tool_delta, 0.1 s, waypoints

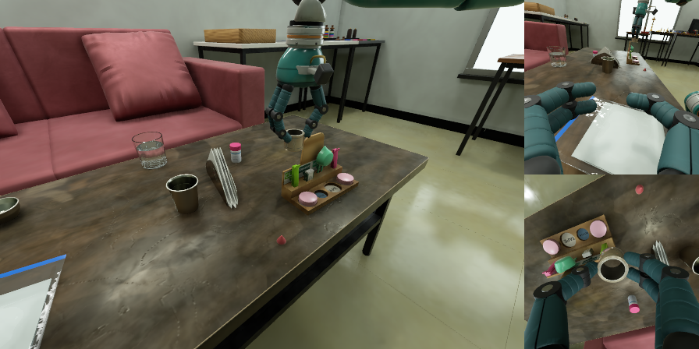R 68 163 429, -1 100 1, -94 -1 -35, 32, tips 0 -25 145, 12 23 146, -12 25 147. L -430 224 128, 70 6 71, 71 -4 -70, 34, tips 0 26 130, 12 -25 131, -12 -25 130. Base. Head -39 32. Camera 341, 0 52 85, 100 0 0

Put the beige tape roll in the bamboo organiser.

R517480495499500493486t500509498i500496499m500491498 L499500501500500501501t500500501i500500500m500500500 E501500
